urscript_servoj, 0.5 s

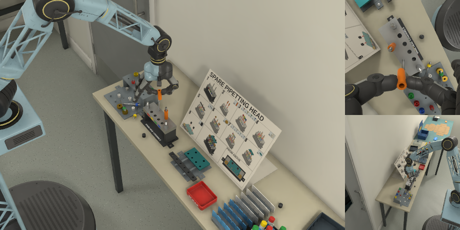R joints 40 31 28 109 -20 45 -146, 651 -187 192, 0 0 -100, -83 56 0, 10, tips 0 -19 157, 30 98 175, 0 14 160, -30 94 176. Torso joints 519. Base. Camera -86 -1351 1509, 39 57 -72, 82 -57 0
servoj([0.6903, 0.5407, 0.4881, 1.9021, -0.3497, 0.7787, -2.5551])
rq_move(239)
set_thumb([0.000, -0.019, 0.157])
set_index([0.030, 0.098, 0.175])
set_middle([0.000, 0.014, 0.160])
set_ring([-0.030, 0.094, 0.176])
set_torso([0.519])
set_base([0.000, 0.000, 0.0000])

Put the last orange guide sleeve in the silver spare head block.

servoj([0.6926, 0.5598, 0.4921, 1.8899, -0.3395, 0.8048, -2.5636])
rq_move(255)
set_thumb([0.000, -0.013, 0.154])
set_middle([0.000, 0.004, 0.154])
set_ring([-0.030, 0.095, 0.176])
